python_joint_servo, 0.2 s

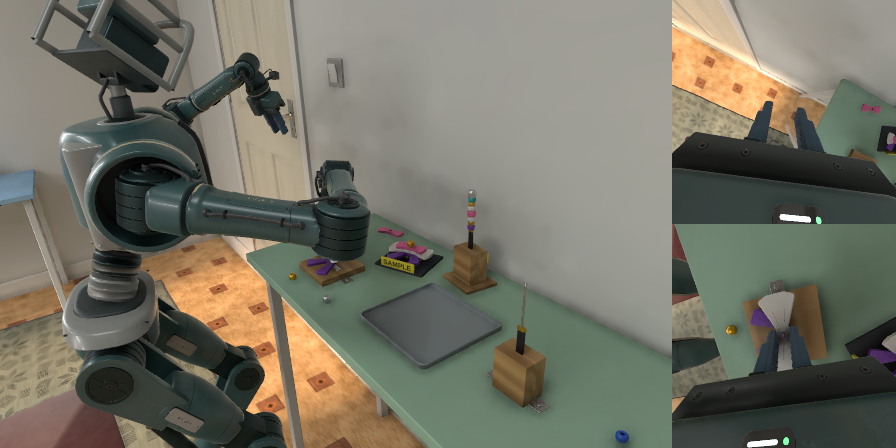R joints 78 31 -87 106 -93 73 -27, 405 -26 841, -6 30 -95, 98 19 0, 17. L joints 85 79 -56 118 -99 105 58, 414 403 1054, 37 17 -92, 42 -91 0, 32. Torso joints 328. Base. Camera 110 -996 1337, 28 87 -39, 94 -34 -8
right.servo_j([1.360, 0.547, -1.526, 1.855, -1.621, 1.276, -0.476])
right.gripper.move(0.017)
left.servo_j([1.483, 1.382, -0.972, 2.055, -1.722, 1.833, 1.020])
left.gripper.move(0.032)
torso.move(0.328)
base.move(0.000, 0.000, 0.000)

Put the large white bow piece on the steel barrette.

right.servo_j([1.349, 0.547, -1.532, 1.850, -1.633, 1.266, -0.480])
right.gripper.move(0.000)
